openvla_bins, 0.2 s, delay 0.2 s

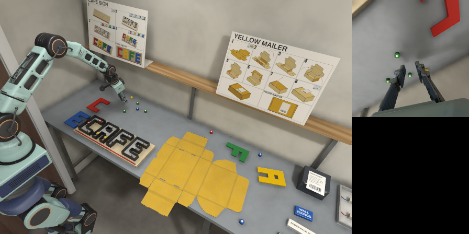R -343 -115 1473, 13 53 84, -66 -58 47, 33. Base. Camera 1760, 5 -75 -66

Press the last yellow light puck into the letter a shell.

132 117 152 129 120 111 62 128 128 128
